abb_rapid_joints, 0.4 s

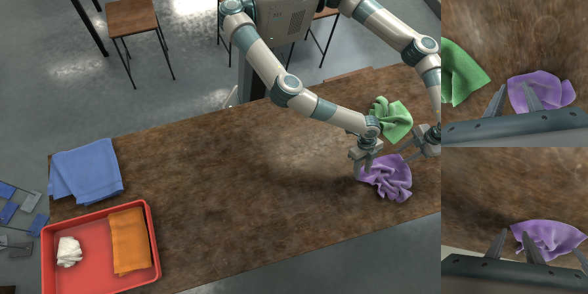R joints 91 -7 -107 53 -100 61 -124, 810 127 48, 43 8 -90, -18 98 0, 43. L joints 83 32 -82 49 -89 87 -78, 786 333 46, -1 -16 -99, 100 -8 1, 44. Torso joints 738. Base. Camera 1034 -522 1238, -40 8 -91, 27 96 -4
T_ROB_R: MoveAbsJ [91.5,-6.7,-107.4,53.2,-100.1,60.6,-123.7], vmax, fine, tool0;
T_ROB_R: g_MoveTo 43.5;
T_ROB_L: MoveAbsJ [83.3,31.8,-81.9,49.1,-88.8,87.2,-78.2], vmax, fine, tool0;
T_ROB_L: g_MoveTo 44.0;
Set_torso [738.1];
Set_base [0.0,0.0,0.0];

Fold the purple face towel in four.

T_ROB_R: MoveAbsJ [89.4,-7.3,-108.2,51.3,-101.2,58.9,-124.0], vmax, fine, tool0;
T_ROB_L: MoveAbsJ [81.5,31.6,-82.1,48.9,-89.4,85.0,-78.6], vmax, fine, tool0;
